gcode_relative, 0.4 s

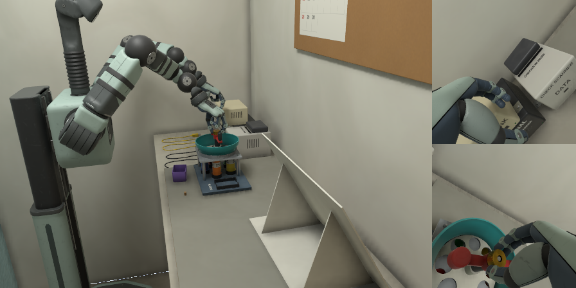R 500 -25 188, 1 0 -100, 85 -52 1, 19, tips 12 23 104, 20 54 105, 5 55 104, -8 36 47. L 540 261 196, 1 0 -100, -100 1 -1, 45, tips 12 -10 105, 20 -68 105, 6 -68 105, -9 -34 55. Base. Camera 289 -1309 620, 15 93 -35, 98 -18 -5

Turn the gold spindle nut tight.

T1 G91 G1 X-0.4 Y-0.5 Z0.0 A0.1 B0.3 C5.9 S4.0
T1 M100 (thumb) -2.1 -7.3 2.0
T1 M100 (index) 0.3 4.0 1.2
T1 M100 (middle) 0.1 2.5 1.1
T2 G91 G1 X0.0 Y-0.1 Z0.0 A0.0 B0.0 C0.0 S45.1
